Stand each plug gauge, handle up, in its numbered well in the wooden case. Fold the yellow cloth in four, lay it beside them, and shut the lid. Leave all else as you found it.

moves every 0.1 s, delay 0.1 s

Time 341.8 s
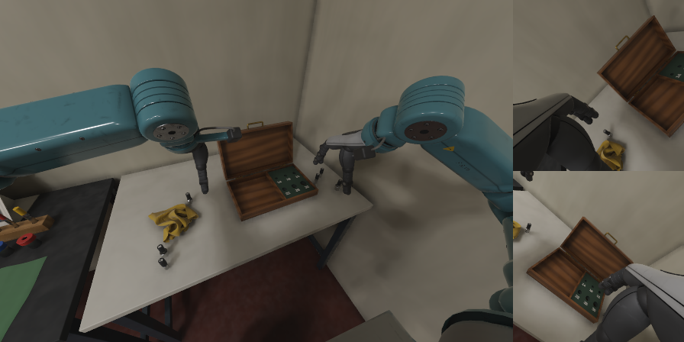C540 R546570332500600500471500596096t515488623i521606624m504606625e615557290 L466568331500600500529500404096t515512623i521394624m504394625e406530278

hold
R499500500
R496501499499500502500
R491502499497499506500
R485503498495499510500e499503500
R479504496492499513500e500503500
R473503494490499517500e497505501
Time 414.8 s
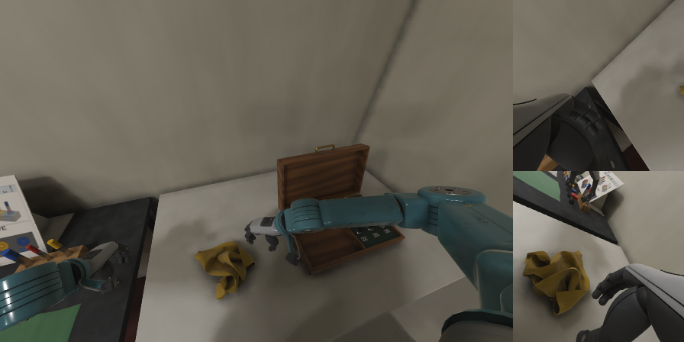C540 R501632317500600500412500547050t515514624i524579625m507580625e596571303 L406627298500600500529500404043t515482624i524424625m507424625e366556222

R472514485
R478511488
R487506492
R494503496
R499501499
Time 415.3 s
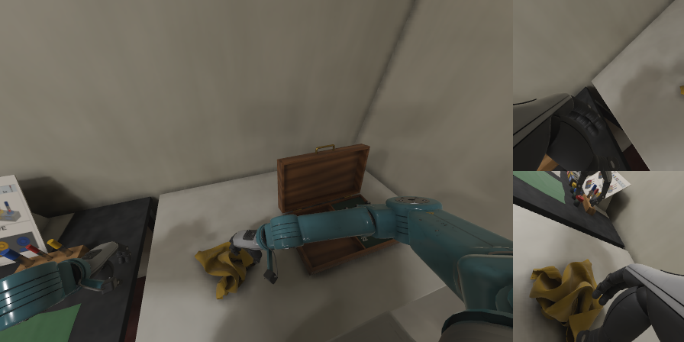C540 R490638311500600500412500547050t515514624i524579625m507580625e585580304 L406627298500600500529500404043t515482624i524424625m507424625e366556222

hold
hold
hold
R500507501
R501515501
R501524500e498506496
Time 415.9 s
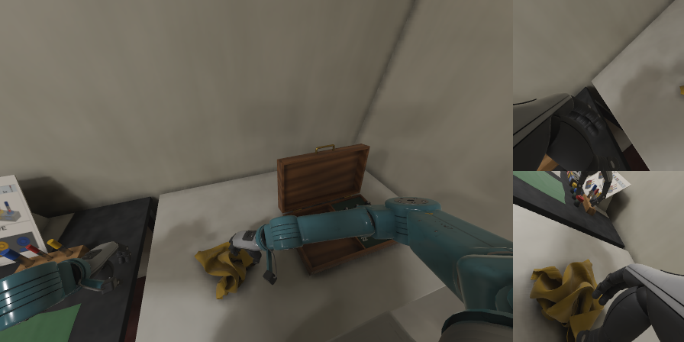C540 R490639311500600500412500547050t515514624i524579625m507580625e585581304 L406627298500600500529500404043t515482624i524424625m507424625e366556222

R501529500
R500526500
R500519500
R500510500
hold
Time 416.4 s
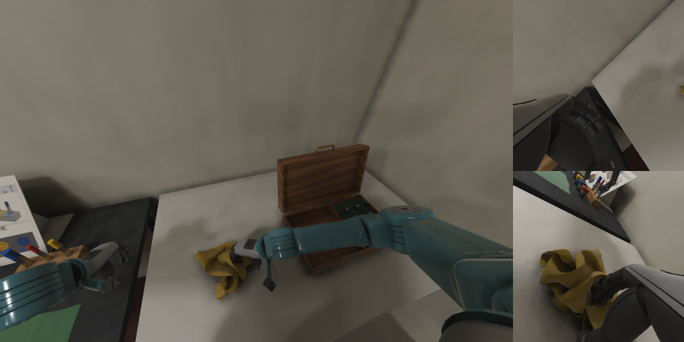C540 R491651311500600500412500547050t515514624i524579625m507580625e583585301 L406627298500600500529500404043t515482624i524424625m507424625e366556222

hold
hold
Rt500506500i500495500m499495500
hold
Ri500495500m500495500
Rt500504500i500495500m500495500
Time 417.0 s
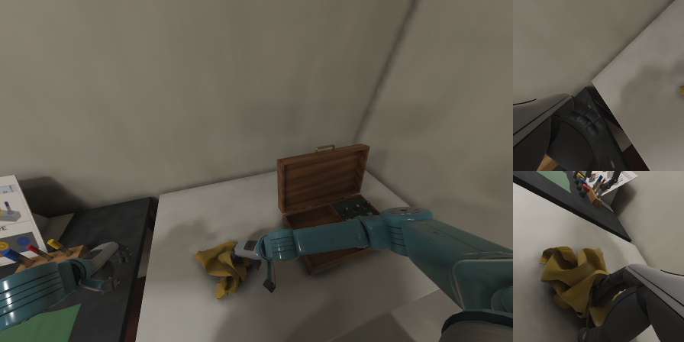C540 R491652311500600500412500547042t515519624i524575625m506575625e583586301 L406627298500600500529500404043t515482624i524424625m507424625e366556222

Rt500503500i500496500m500495500
Rt500503500i500496500m500495500
Rt500504500i500496500m500495500
Rt500504500i500496500m500495500
Rt500504500i500496500m500495500
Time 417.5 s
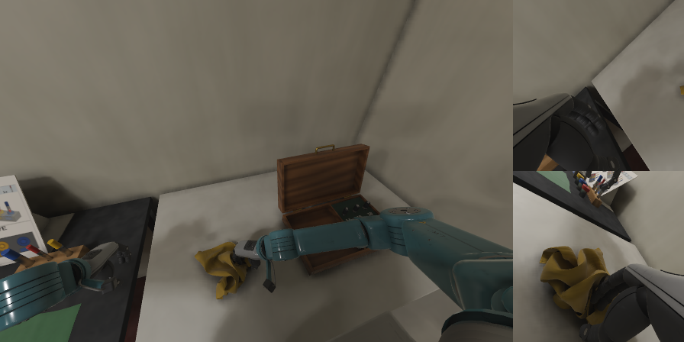C540 R491652311500600500412500547030t515523624i524569625m506568625e583586301 L406627298500600500529500404043t515482624i524424625m507424625e366556222

Rt500504500i500496500m500495500
Rt500504500i500496500m500495500
Rt500504500i500495500m500495500
Rt500504500i500495500m500494500
Rt499504500i500495500m500494500
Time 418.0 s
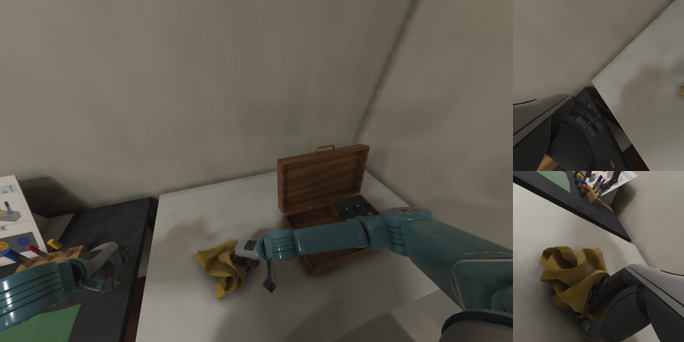C540 R491652311500600500412500547018t516529624i524563625m506561626e583586301 L406627298500600500529500404043t515482624i524424625m507424625e366556222

Rt499504500i500495500m500494500
Rt500504500i500495500m500494500
Rt500505500i500495500m500494500
Rt500505500i500495500m500494500
Rt500505500i500495500m500494499
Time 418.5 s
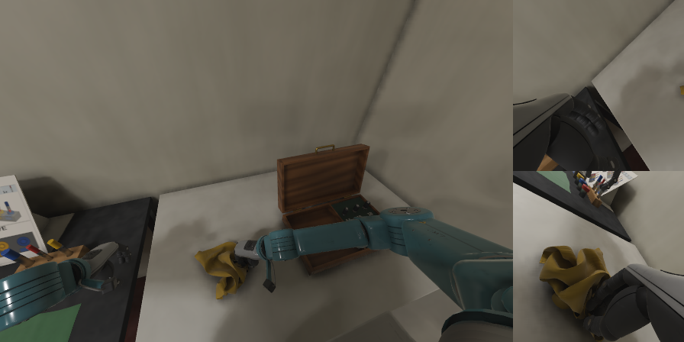C540 R491652311500600500412500547003t515535624i524556626m506552626e583586301 L406627298500600500529500404043t515482624i524424625m507424625e366556222

Rt500505500i500494500
Rt500506500i500494499
Rt500507499i500494498
Rt500508499
Rt500506498i499500500
Rt500509497i498499500m499495497
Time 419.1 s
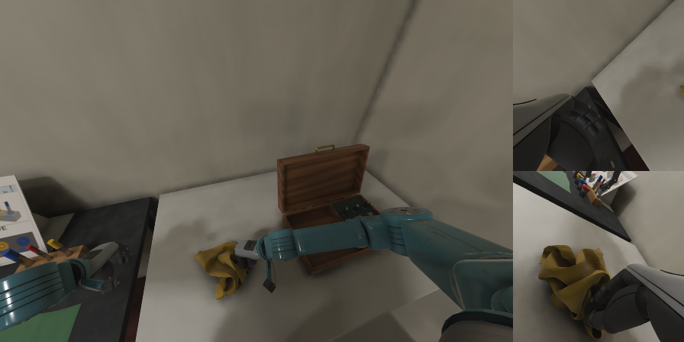C540 R491652311500600500412500547000t515539626i525548625m507550627e583586301 L406627298500600500529500404043t515482624i524424625m507424625e366556222

Rt501513495i498496499m499492496
R500497500t501514495
R500490500
R500480501
R500470500i498496498
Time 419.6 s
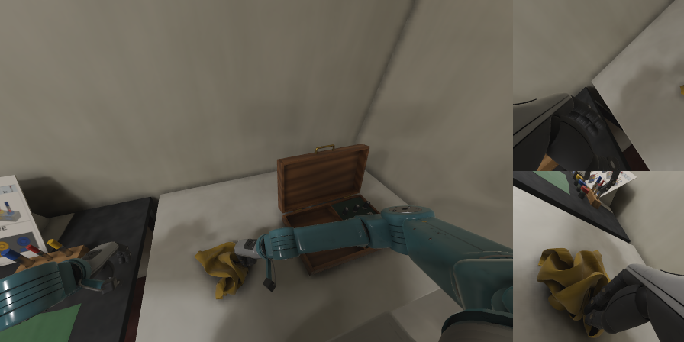C540 R491649311500600500412500547000t516540625i524548625m507550626e583585301 L406627298500600500529500404043t515482624i524424625m507424625e366556222

R500469500
R500475500
R500485500
hold
hold
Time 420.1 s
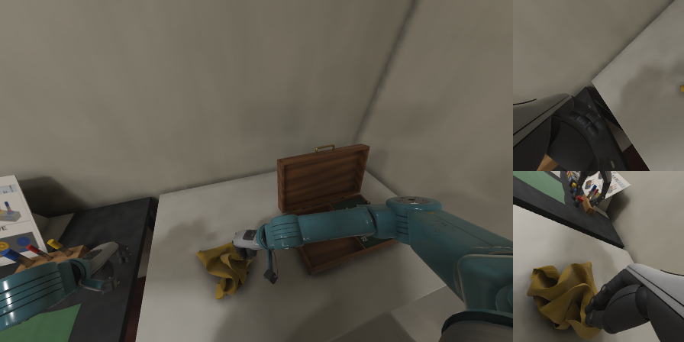C540 R491637311500600500412500547000t516540625i523548625m507550626e585580304 L406627298500600500529500404043t515482624i524424625m507424625e366556222

hold
R499494503501501501500 L500499502501500498500i500501500m500501500
R498486508502502502500 L501497505501500496500
R495474515504504504500e501490506 L502494509502500493500
R493463520505506506500e501488508 L503492513504500490500t500499500
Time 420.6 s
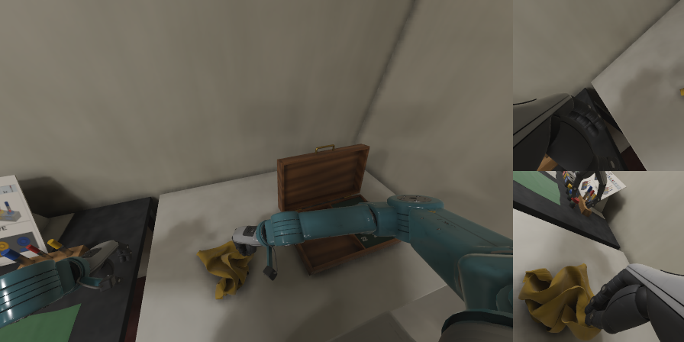C540 R490633314498600502413497549000t516540625i523548625m507550626e585580305 L406626299504600501529499404043t515482624i524425625m507425625e366555222

R492454525507508508500e501487508 L504491515504500487500
R491449528508509509500e499487508 L505490517504500485500
R490446530508510510500e497486509 L505489518505500484500
R490446531508510510500 L504490518506500484500
R490446530509510509500 L504490518506500484500
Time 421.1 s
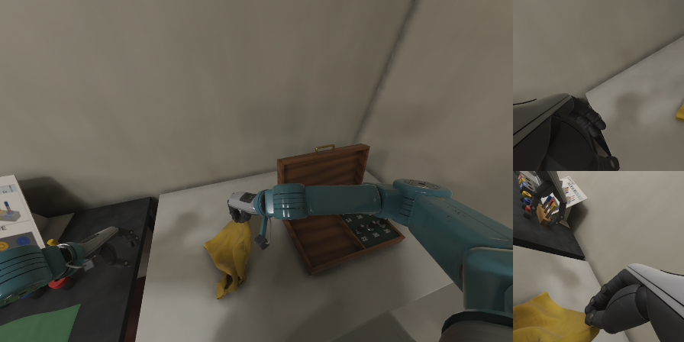C540 R485607328484597517424477560000t516540625i523548625m507549626e585572309 L410621308529595508529499404042t515482624i524425625m507425625e366554221

R490446530509510509500 L505490519505500484500
R490447529508509509500 L505490519505500484500
R490447530508509509500e487485510 L505490519505500484500
R490447530509510510500e485485510 L505490518505500484500
R488449529509510509500e482485511 L505491518505500485500
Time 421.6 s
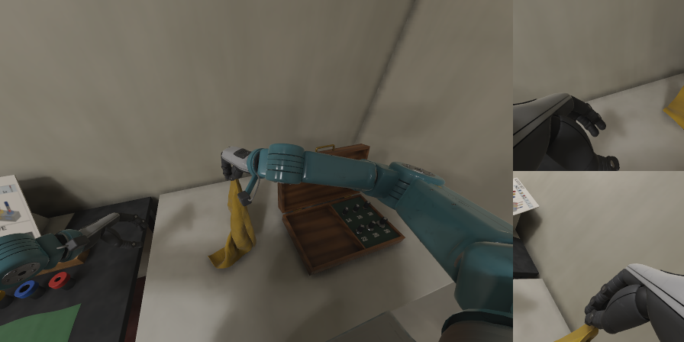C540 R479578345473590535440456567000t516540625i523548625m507549626e579566314 L413615318555582516529499404042t515482624i524425625m507425625e366554223

R483459523507510508500 L505494516505499486500
R477470516505509506500 L504497515504499488500
R472485507504509504500 L503501511503500490500
R469497501503508502500 L502503509503500492500
R467505496501508501500 L501505507502500494500
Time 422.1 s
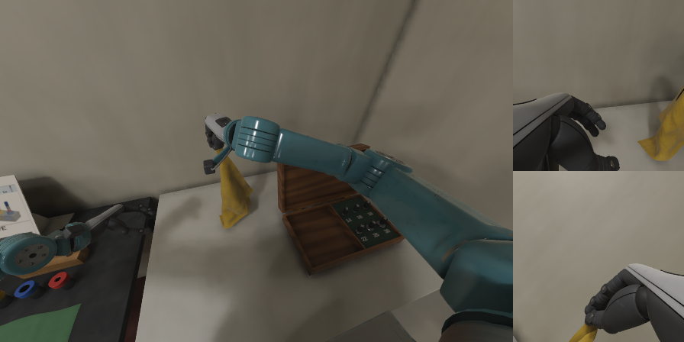C540 R468562354471582549458443571000t516540625i523548625m507549626e564561319 L416612326572566522529500404042t515482624i524425625m507425625e367555228

R467508494501507500500 L502506506502500495500
R468509494500507500500e460500497 L502506505502500496500
R470509494500507500500 L502506504501500496500
R475507495500505500500 L501504504501500496500
R482505496500504500500 L501503503
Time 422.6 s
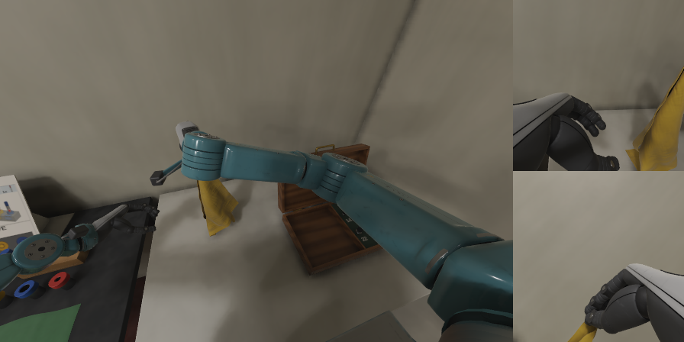C540 R452566352477582552467443575000t516540625i523548625m507549626e543562319 L417615329577559523529500404042t515482624i524425625m507425625e370564228

R491503498
hold
L500500500500500499500
hold
hold
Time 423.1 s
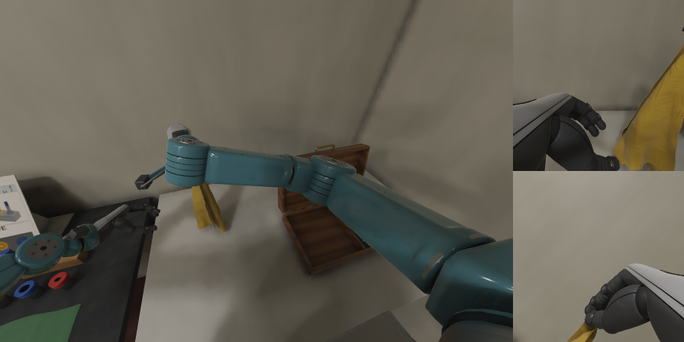C540 R448567352478582553470443576000t516540625i523548625m507549626e536562317 L417615330578557524529500404042t515482624i524425625m507425625e370566228

hold
R500500500
hold
hold
hold
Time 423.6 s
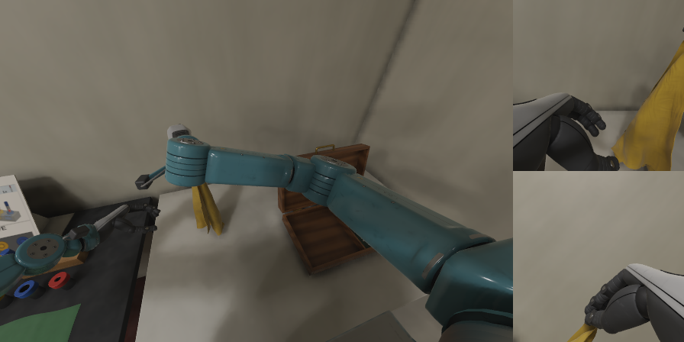C540 R448567352478582553469443576000t516540625i523548625m507549626e536562317 L417615330579557524529500404042t515482624i524425625m507425625e371566228

hold
hold
hold
hold
hold
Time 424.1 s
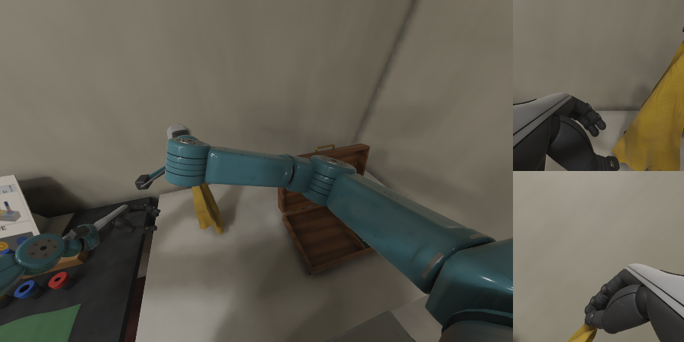C540 R448567352478582553469443576000t516540625i523548625m507549626e536562317 L417615330579557524529500404042t515482624i524425625m507425625e371566228

hold
hold
hold
hold
hold
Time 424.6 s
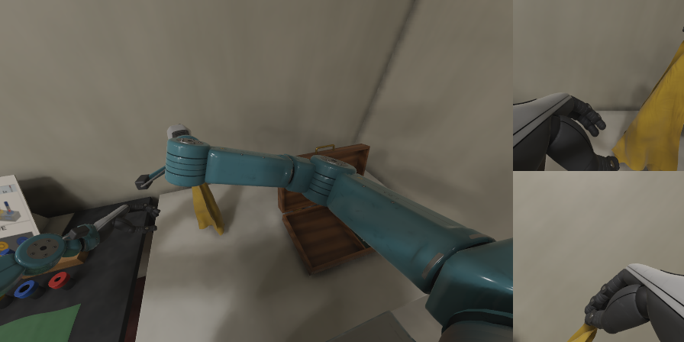C540 R448567352478582553469443576000t516540625i523548625m507549626e536562317 L417615330579557524529500404042t515482624i524425625m507425625e371566228

hold
hold
hold
hold
hold
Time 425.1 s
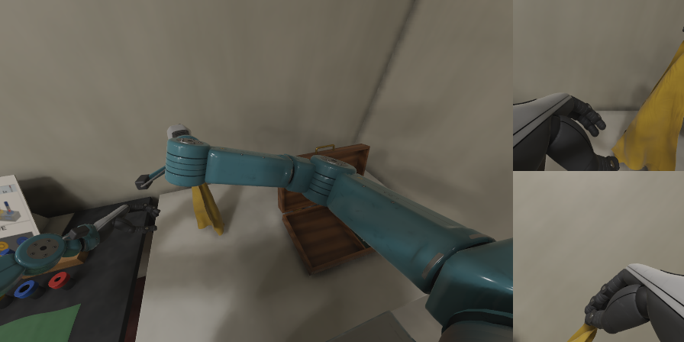C540 R448567352478582553469443576000t516540625i523548625m507549626e536562317 L417615330579557524529500404042t515482624i524425625m507425625e371566228

hold
hold
hold
hold
hold
R495499502500504500500 L498503498501498498500
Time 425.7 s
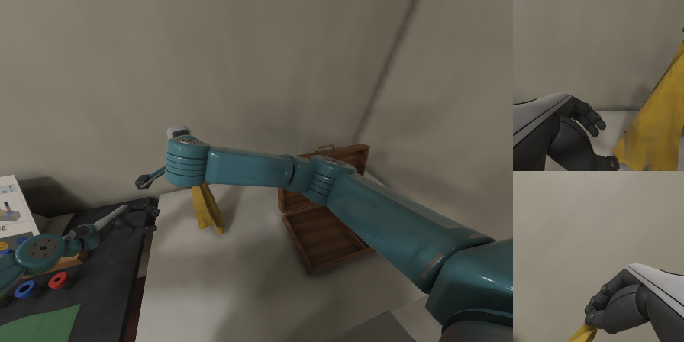C540 R448567352478582553469443576000t516540625i523548625m507549626e536562317 L417615330579557524529500404042t515482624i524425625m507425625e371566228

R489498504500508500500 L495506496502496495500
R483497505500511500500 L492509493504495492500
R480496506501514500500e462483489 L490510492504493491500
R478496506501516500500e460475487 L488512491504492490500
R479494506500516500500e460473483 L488511492505492490500
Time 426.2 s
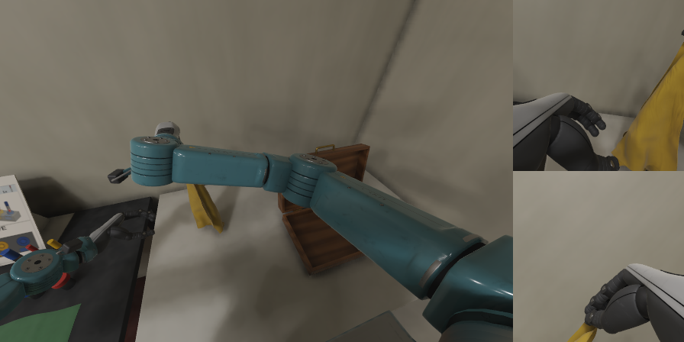C540 R441566354489582556484443580000t516540625i523548625m507549626e525559314 L414619327582546534538500407042t515482624i524425625m507425625e373575222

R482496505500513500500e466479482 L491510493504494491500
R487497504500509500500e474484485 L493507494503495493500
R494499503500505500500 L496504497
L499502499
hold
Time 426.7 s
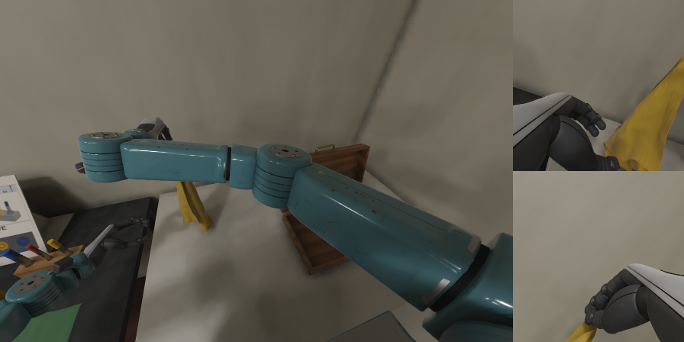C540 R435564357499582557498443582000t516540625i523548625m507548626e509549307 L410622325584534543546500411042t515482624i524425625m507425625e379586214

hold
hold
hold
hold
hold
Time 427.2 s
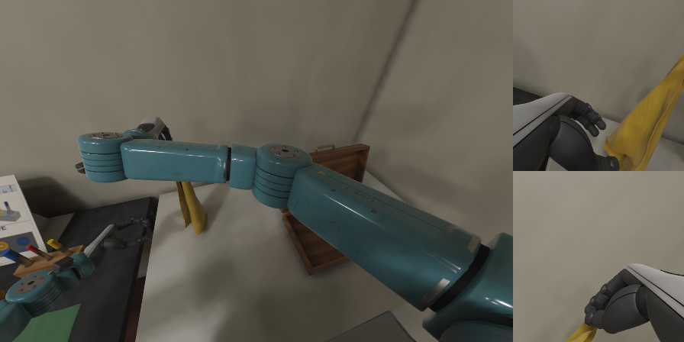C540 R435564357499582557498443582000t516540625i523548625m507549626e509549307 L410622325584535543545500411042t515482624i524425625m507425625e379586214

hold
hold
hold
hold
hold
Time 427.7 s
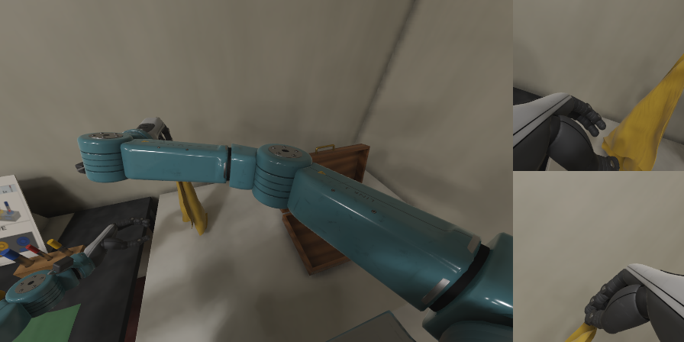C540 R435564357499582557498443582000t516540625i523548625m507549626e509549307 L410622325584535543545500411042t515482624i524425625m507425625e379586214

hold
hold
hold
hold
L505502500500497499500t500499500i500502500m500502500
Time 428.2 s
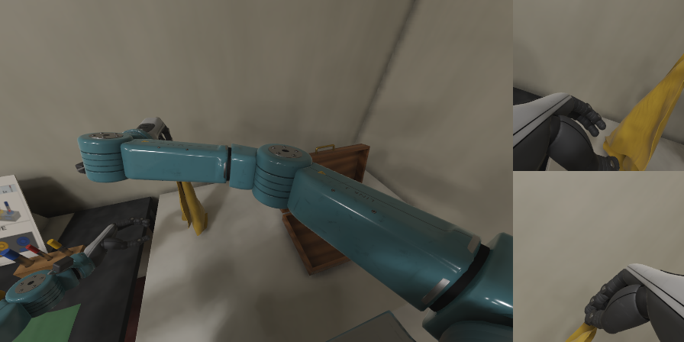C540 R435564357499582557498443582000t516540625i523548625m507549626e509549307 L410622325584535543545500411042t515482624i524425625m507425625e379586214

L511504499501492499500t500497500
L520508498502485499500t500492499i500504499m500504499
L528511497502480498500t500499500i500501500m500501500
L535513497502476498500e525526490
L537514497503474498500e535533494
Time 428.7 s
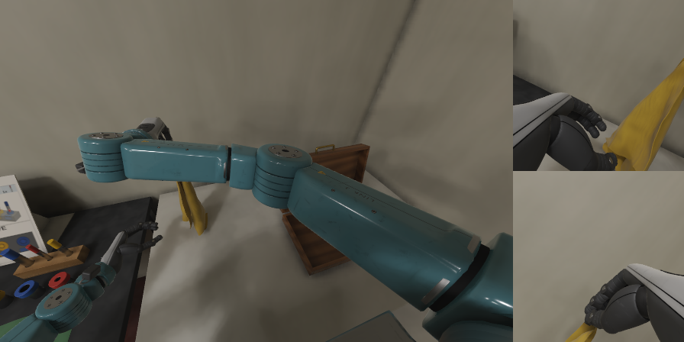C540 R435564357499582557498443582000t516540625i523548625m507549626e509549307 L419626324572531562565500424035t515477624i524428625m507428625e383591210

L536513497503474498500m500499500e548539494
L532512498502476498500e557539495
L523509499502482498500
L515506499501489499500
L507503499501495499500
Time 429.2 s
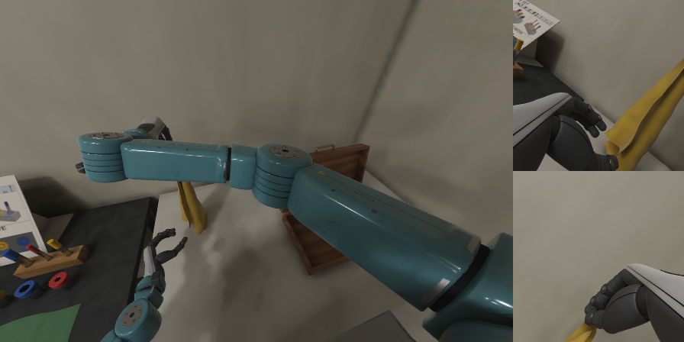C540 R435564357499582557498443582000t516540625i523548625m507549626e509549307 L434632324543526586590500455038t515480624i524427625m507427625e407609207

hold
L500500500500500500500
hold
hold
L501501505
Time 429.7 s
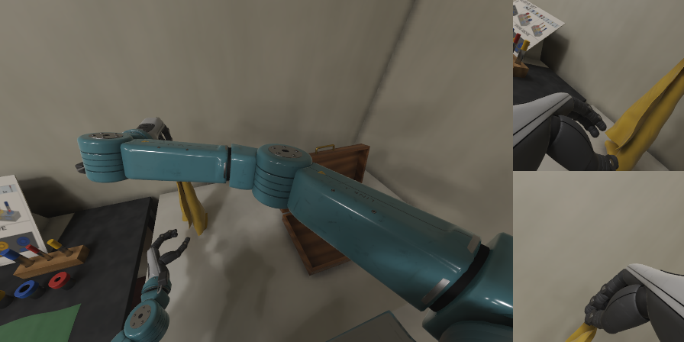C540 R435564357499582557498443582000t516540625i523548625m507549626e509549307 L435632324541526588591500458038t515480624i524427625m507427625e411611206

L502501510
L503502515
L504503518
L504503520
L504503520
